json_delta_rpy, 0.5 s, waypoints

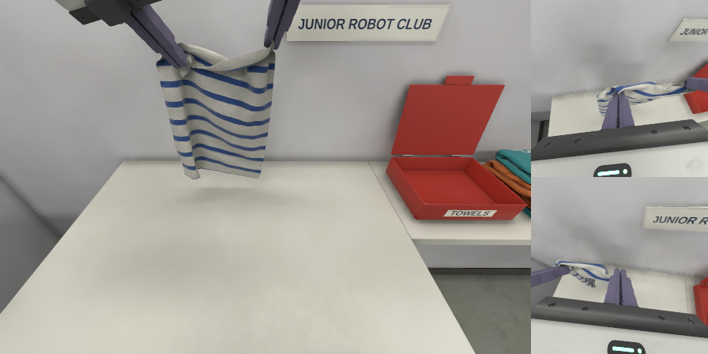R 613 -13 1175, 62 22 -75, 8 -97 -22, 3. L 613 159 1144, 62 -22 -75, -8 -97 22, 2. Base. Head 0 40. Camera 155 0 1248, 76 0 -65, 0 -100 0

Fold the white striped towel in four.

{"right": {"position": {"x": 29.5, "y": 10.1, "z": -34.2}, "rotation": {"roll": 0.2, "pitch": -0.8, "yaw": -0.2}, "grip": 0.04}, "left": {"position": {"x": 29.7, "y": 11.9, "z": -41.8}, "rotation": {"roll": -0.1, "pitch": -1.1, "yaw": 0.2}, "grip": 0.00}, "head": {"pan": -0.1, "tilt": 0.0}}
